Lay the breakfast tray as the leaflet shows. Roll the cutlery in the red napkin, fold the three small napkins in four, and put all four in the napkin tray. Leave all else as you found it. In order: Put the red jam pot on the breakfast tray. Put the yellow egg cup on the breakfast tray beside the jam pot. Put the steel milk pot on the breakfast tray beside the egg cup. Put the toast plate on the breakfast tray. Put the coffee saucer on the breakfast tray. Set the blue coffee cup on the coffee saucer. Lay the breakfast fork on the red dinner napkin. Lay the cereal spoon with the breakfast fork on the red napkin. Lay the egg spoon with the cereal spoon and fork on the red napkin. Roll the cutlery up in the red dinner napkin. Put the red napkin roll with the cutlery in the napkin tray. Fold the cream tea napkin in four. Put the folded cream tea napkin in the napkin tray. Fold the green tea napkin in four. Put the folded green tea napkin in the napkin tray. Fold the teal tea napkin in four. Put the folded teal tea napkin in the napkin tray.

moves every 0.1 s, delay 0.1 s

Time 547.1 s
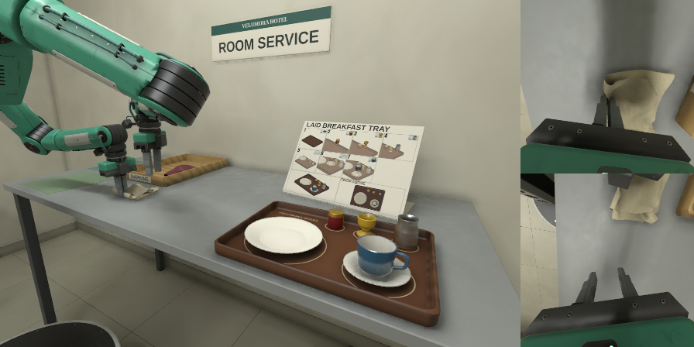C514 R414555463500600500519500598040e460495382 L377579487501600503557497582002e288534517

L502483506
L502483507499500501500
L502483507498500501500
L503483507
L503483508
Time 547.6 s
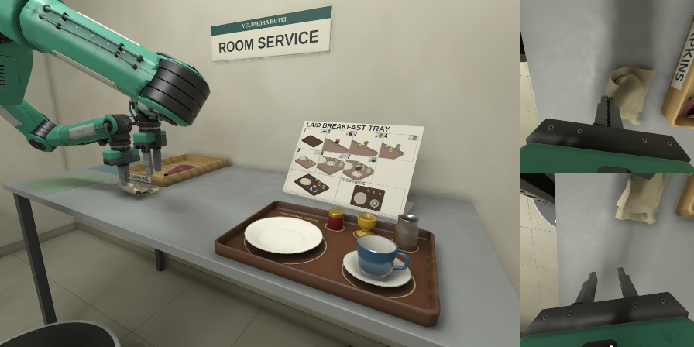C514 R414555462500600500519500598040e460495382 L378571491500600500558500582002e291531519

L504482510
L504482511
L505482512
L505482512
L504482512
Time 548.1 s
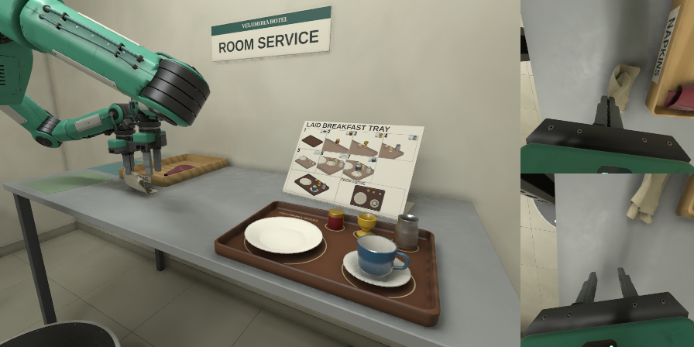C514 R414555462500600500519500598040e460495382 L381561497500600500558500582002e294528523

L504481511
L504481511
L504480511
L504479511
L502479510
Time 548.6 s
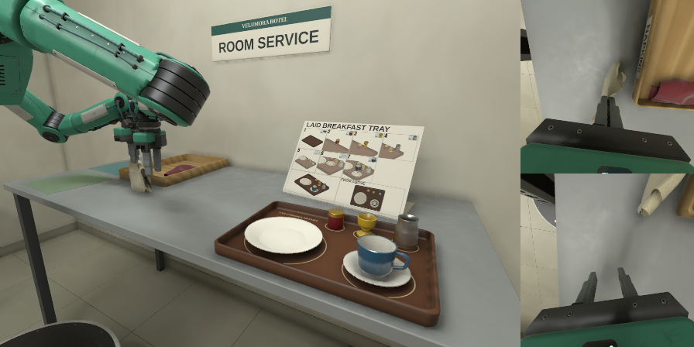C514 R414555462500600500519500598040e460495382 L384552502500600500558500582002e298523526

L502479510
L501482508
L500487505
L500492503
hold
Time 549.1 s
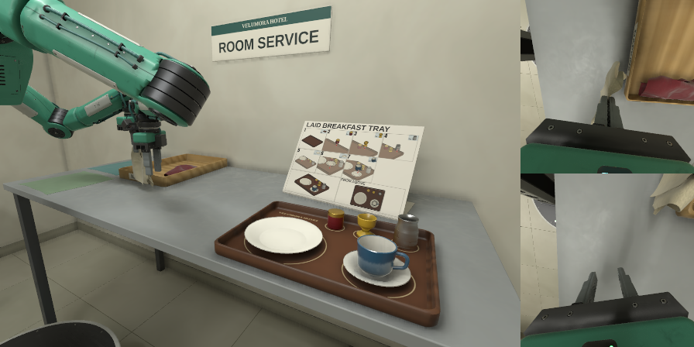C514 R414555462500600500519500598040e460495382 L385544506500600500558500582002e300520529

hold
hold
hold
hold
hold
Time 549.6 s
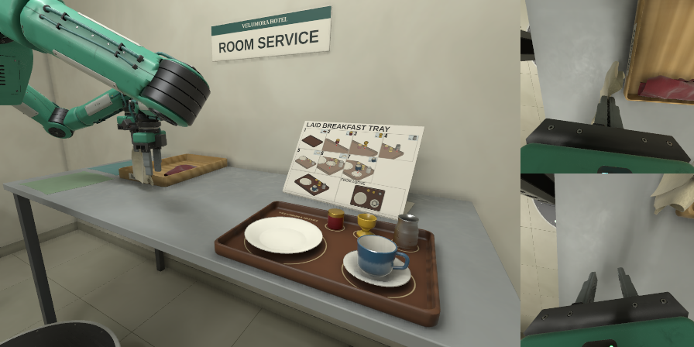C514 R414555462500600500519500598040e460495382 L385544506500600500558500582002e300520529

hold
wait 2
L499499501
L500496505501500499500
L502492512502500499500
L504488519503500498500
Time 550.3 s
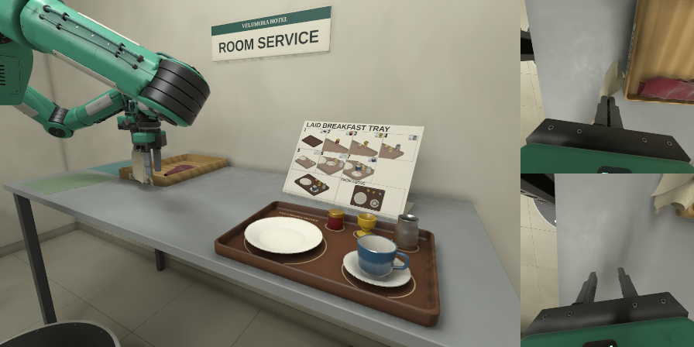C514 R414555462500600500519500598040e460495382 L386544508500600501558499582002e300519530

L506486524504500497500
L506484526505500497500
L506484525505500497500
L505486522504500497500
L504488518504500498500
